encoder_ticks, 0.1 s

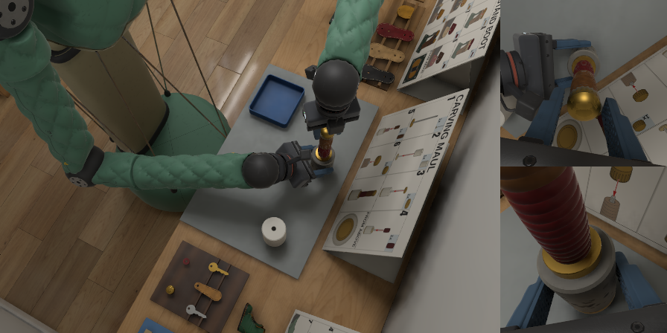R joints 1 13 -15 111 -137 61 -35, 690 -69 55, 52 64 -57, 78 -63 0, 59. L joints 78 23 -91 104 -103 86 -149, 691 -68 229, 0 0 -100, 78 63 0, 40. Torso joints 858. Camera 808 -527 1213, -23 29 -93, 89 45 -8
2058,2197,1876,3311,488,2736,1652,59,2935,2311,1007,3232,877,3032,349,40,858

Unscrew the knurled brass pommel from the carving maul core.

2058,2196,1876,3310,489,2736,1651,49,2935,2310,1007,3231,878,3032,350,0,857
